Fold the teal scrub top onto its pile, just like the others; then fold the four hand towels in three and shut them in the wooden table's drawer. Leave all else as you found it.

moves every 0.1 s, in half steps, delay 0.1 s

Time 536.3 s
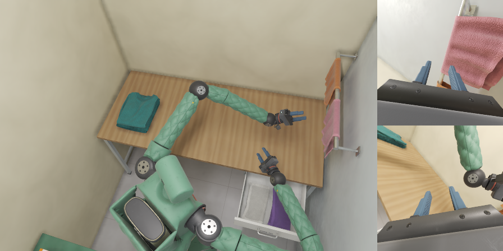C557 R580893456473508596567430525044e620872281 L642854487583450477548587486044e485819516

R537430525528524565500e511516529
R542434519528522565500e511514529
R549438511531522565500e511506529
R553446504532520563500e510504531
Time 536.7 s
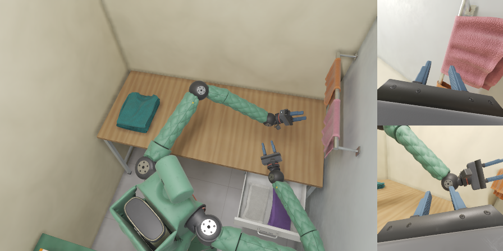C557 R592877461498477597597476497044e622872286 L642854487583450477548587486044e485819516

R554450498533518561500e510502531
R557456492534518559500e510500531
R556462485534518555500e510496533
R553468481534516550500e509496530
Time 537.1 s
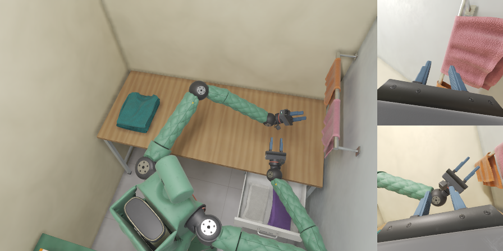C557 R603869460521461590597518485044e623871290 L642854487583450477548587486044e485819516

R551476478536516547500e510496531
R551480473537516545500e510494533
R547486469536516543500e509496530
R542486468534514537500e508496527
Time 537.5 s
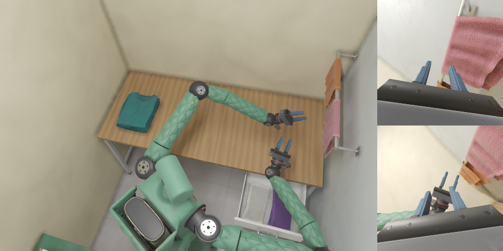C557 R617864454550452572579559485044e624869295 L642854487583450477548587486044e485819516

R536492467533514532500e508500527
R534496466532514529500e507498524
R530498466531512526500e507494524 Le516516495
R524500468529512523500e505496523
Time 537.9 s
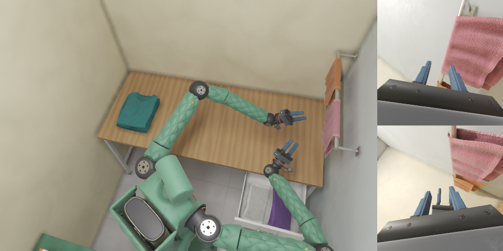C557 R625864448566450557564577494044e625868299 L642854487583450477548587486044e485819516

R519502469526512519500e504502525
R516500470524512518500e506494519
R515502472522510514500e504498518
R512500474521510512500e505500516
